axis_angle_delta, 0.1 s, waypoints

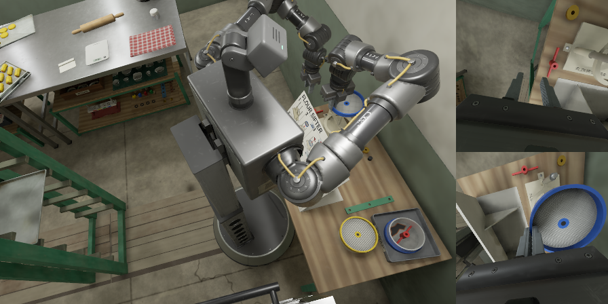R 464 26 246, 0 0 -100, 97 -26 0, 4. L 512 229 132, 0 0 -100, -26 -97 0, 36. Base. Camera -109 -432 1154, 10 48 -87, 87 -46 -15

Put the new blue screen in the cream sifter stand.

right position: -0.1 -0.2 -0.4; rotation: 0.67 0.60 -0.44 0.5; gripper: 0.0
left position: 0.0 0.0 -0.1; rotation: -0.03 -0.31 0.95 0.6
base: 0.1 0.0 0.1
